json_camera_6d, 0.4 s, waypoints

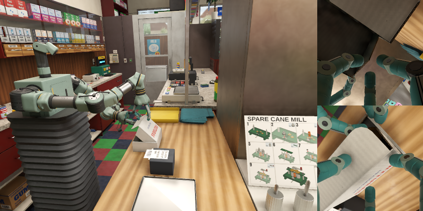R -86 72 1174, 14 94 31, 99 -17 4, 63, tips 0 -39 147, 34 20 146, -34 20 146. L -123 104 1247, 97 22 -14, -6 70 71, 23, tips 0 20 147, 17 -10 147, -17 -9 146. Base. Camera 582, -4 -95 -30
{"right": {"position": [-0.086, 0.072, 1.174], "rotation": [-0.092, -0.295, 0.951, 0.985, -0.165, 0.044], "gripper": 0.063, "thumb": [0.000, -0.039, 0.147], "index": [0.034, 0.020, 0.146], "middle": [-0.034, 0.020, 0.146]}, "left": {"position": [-0.123, 0.104, 1.247], "rotation": [-0.250, 0.678, -0.691, -0.056, 0.703, 0.709], "gripper": 0.023, "thumb": [0.000, 0.020, 0.147], "index": [0.017, -0.010, 0.147], "middle": [-0.017, -0.009, 0.146]}, "base": [0.000, 0.000, 0.000]}

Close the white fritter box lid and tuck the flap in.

{"right": {"position": [-0.086, 0.072, 1.174], "rotation": [-0.093, -0.294, 0.951, 0.985, -0.166, 0.044], "gripper": 0.064, "thumb": [0.000, -0.040, 0.147], "index": [0.035, 0.020, 0.146], "middle": [-0.034, 0.020, 0.147]}, "left": {"position": [-0.132, 0.085, 1.296], "rotation": [-0.444, 0.707, -0.551, -0.088, 0.577, 0.812], "gripper": 0.075, "thumb": [0.000, 0.046, 0.147], "index": [0.040, -0.023, 0.147], "middle": [-0.040, -0.023, 0.146]}, "base": [0.000, 0.000, 0.000]}
